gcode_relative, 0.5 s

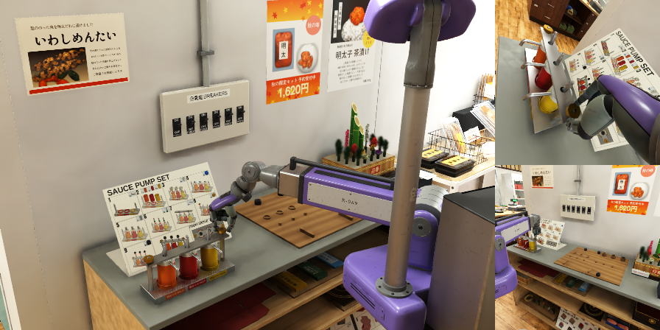R 510 432 146, -1 0 -100, 49 87 -1, 12, tips 14 24 122, 15 66 123, 6 36 87, -9 31 79, -18 32 70. Base. Camera -859 899 925, 86 -35 -36, -38 -92 0

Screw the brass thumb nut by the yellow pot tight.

G91 G1 X0.0 Y-1.1 Z0.0 A0.0 B-0.1 C-52.8 S0.0
M100 (thumb) 2.4 25.1 -9.2
M100 (index) 4.3 -25.3 -8.1
M100 (middle) 0.9 -3.7 -6.9
M100 (ring) 0.1 -1.4 -5.5
M100 (little) 1.7 -0.9 -6.9
